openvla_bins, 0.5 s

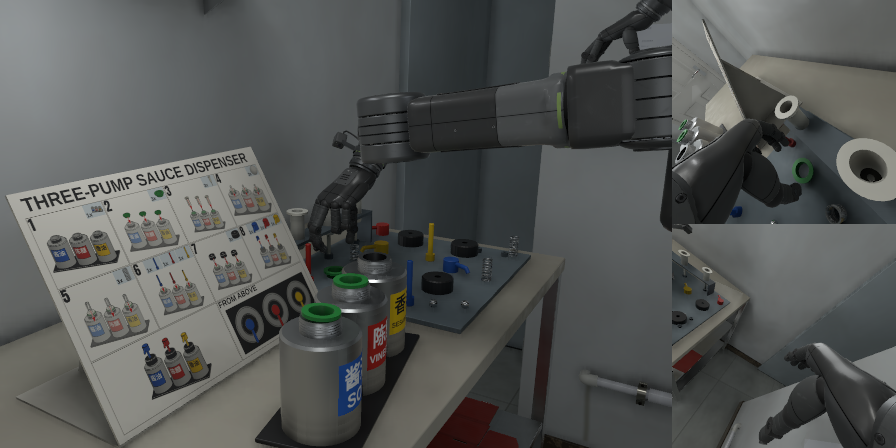R 623 -341 1405, 0 96 27, -83 -16 54, 96, tips 15 -12 123, 21 106 124, 4 106 125, -13 107 122, -28 104 102. L -2 31 1150, -1 96 27, 74 -17 65, 57, tips 15 -11 124, 24 -83 126, 6 -83 125, -10 -40 66, -22 -39 60. Base. Camera 421, 0 -96 -27

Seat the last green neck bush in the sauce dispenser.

128 128 128 128 128 128 255 128 128 128 128 128 128 128 128 128 128 128 128 128 128 128 128 136 131 128 128 126 150 128 128 128 128 128 128 128 128 128 128 128 128 128 128 128 128 128 128
